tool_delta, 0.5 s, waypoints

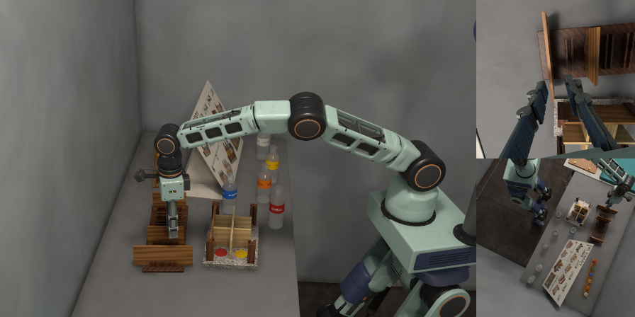R -149 970 1237, 1 100 0, -22 0 98, 30. Base. Camera 1110, 2 51 86, 100 -4 0

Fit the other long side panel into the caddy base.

R515492520500500521500
